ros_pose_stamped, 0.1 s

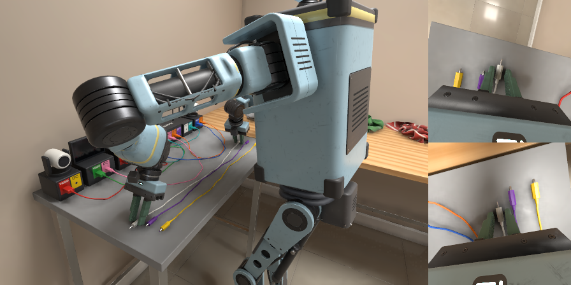R 376 -241 818, 8 -41 -91, -98 -19 0, 24. L 255 449 818, -7 42 -90, 98 18 1, 23. Base. Camera -282 781 1320, 57 -72 -39, -77 -64 4
right_pose: {position: {x: 0.3758, y: -0.2413, z: 0.8177}, orientation: {x: 0.755, y: -0.620, z: 0.164, w: 0.136}}
right_gripper: {position: 0.0239}
left_pose: {position: {x: 0.2549, y: 0.4492, z: 0.8176}, orientation: {x: -0.624, y: -0.750, z: -0.143, w: 0.165}}
left_gripper: {position: 0.0229}
base: {forward: 0.0000, left: 0.0000, turn_left: 0.000}

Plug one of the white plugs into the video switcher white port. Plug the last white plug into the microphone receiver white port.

right_gripper: {position: 0.0000}
left_pose: {position: {x: 0.2548, y: 0.4492, z: 0.8177}, orientation: {x: -0.624, y: -0.750, z: -0.143, w: 0.165}}
left_gripper: {position: 0.0000}
